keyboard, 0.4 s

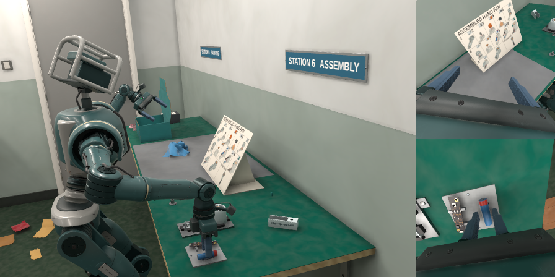R -50 660 1018, -1 100 0, 28 0 -96, 29. L -286 378 1875, 79 58 -20, -49 41 -77, 110. Base. Camera 694, -2 28 96, 100 7 0

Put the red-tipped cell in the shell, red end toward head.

R> f11
